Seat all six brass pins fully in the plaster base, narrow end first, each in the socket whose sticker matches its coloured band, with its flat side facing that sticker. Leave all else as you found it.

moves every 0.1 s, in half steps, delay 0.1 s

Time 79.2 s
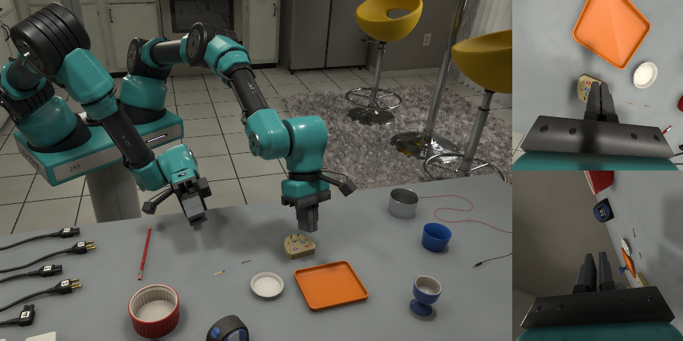C533 R471645425532514406517597520008 L532648422511593465418489444001

L518524496497520480500
L510520499499508493500
L503510499499502497500
hold
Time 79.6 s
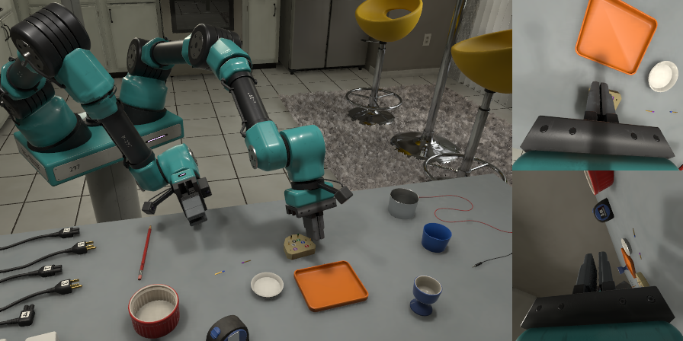C533 R471645425532514406517597520008 L536653421518591462410499456001

L500500500
hold
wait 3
L502506501503500499500
L505512503
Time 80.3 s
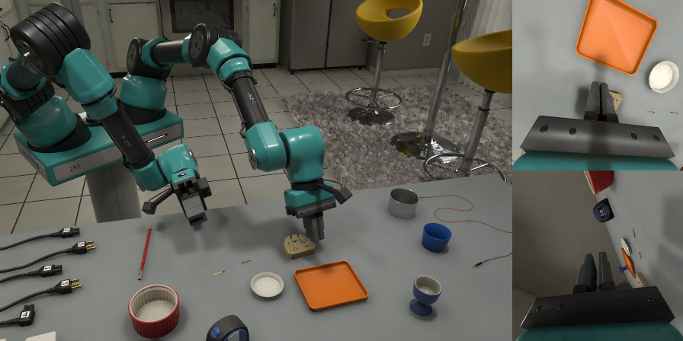C533 R471645425532514406517597520008 L536653421518591462410500456001

L503512502
L502508501
L499506502
L499506502
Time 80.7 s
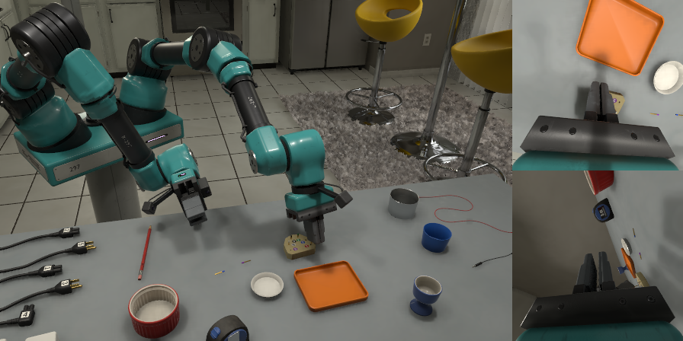C533 R471645425532514406517597520008 L536655421518591463410500456001

L500506500
L501506498
L503504499
hold
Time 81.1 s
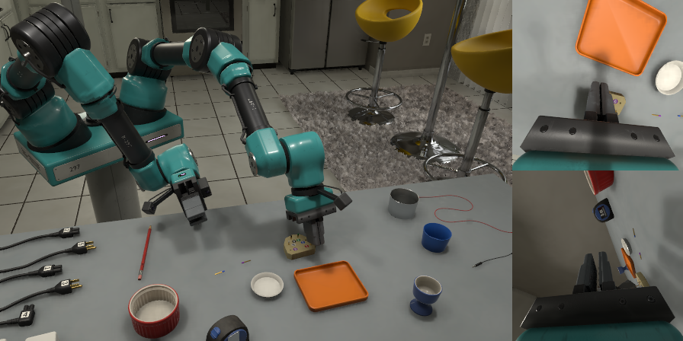C533 R471645425532514406517597520008 L536656421518591463410500456001

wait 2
L500502500
L500506500
L500510500
L500510500
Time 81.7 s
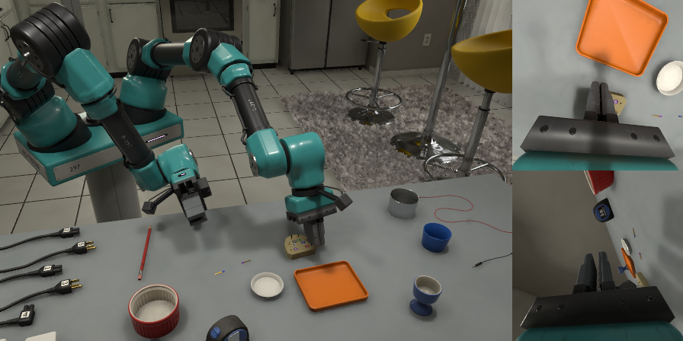C533 R471645425532514406517597520008 L536657422518591463410500456001

L500512500
L500514500
hold
L500508500
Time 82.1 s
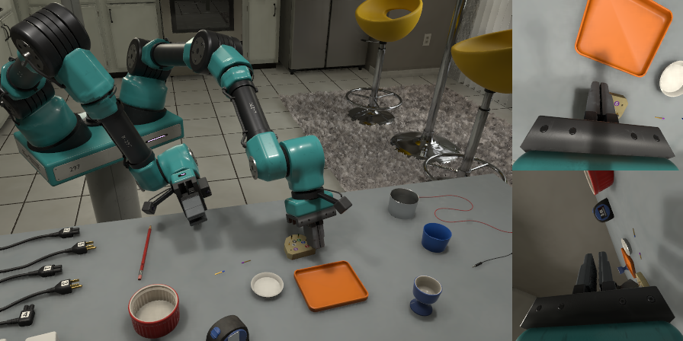C533 R471645425532514406517597520008 L536659422518591463410500456001

hold
hold
L500504500
L500502500500500500510
L500502500500500500508
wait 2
